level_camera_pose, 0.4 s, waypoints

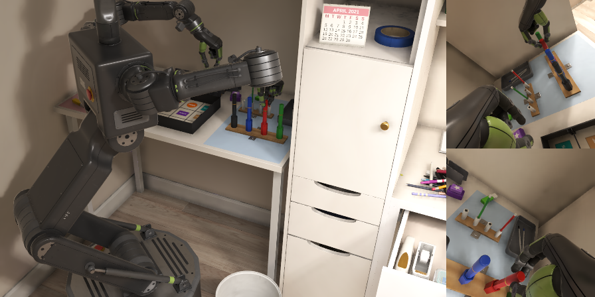R 146 866 1619, -1 100 -1, 56 1 83, 11, tips 14 33 124, 23 59 125, 6 59 125, -10 42 56, -22 41 51. L -47 812 1816, 0 100 -1, -97 0 26, 8, tips 15 -30 124, 15 -63 125, 7 -43 74, -9 -40 66, -21 -39 59. Base. Camera 1006, 0 55 84, 100 0 0
R536716655499600499556501583011t500500500i500500500m500500500r500500500l500500500 L488703704500600499403500526008t500500500i500500500m500500500r500500500l500500500 B500500500

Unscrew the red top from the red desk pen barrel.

R537716655499600500599501514020t501496500i500505500m500505500r500499505l501498503 L488703704501600499403501526008i500499500 B499500500
